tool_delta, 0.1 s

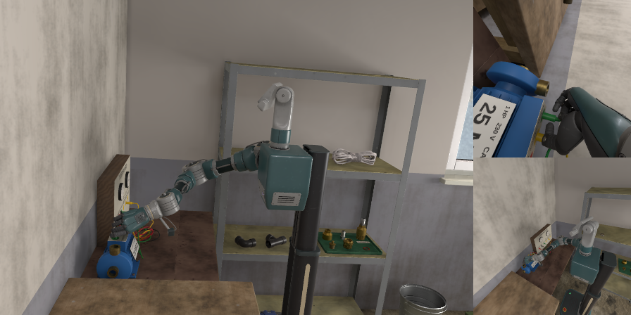R -395 678 1414, -83 51 20, -27 -6 -96, 12, tips 17 28 106, 17 67 107, 6 43 74, -10 41 65, -22 39 59. Base. Camera 851, 2 24 97, 100 -8 0

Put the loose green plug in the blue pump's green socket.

R501500497500500500501t500500500i500500500m500500500r500499501l500500500 B500500500
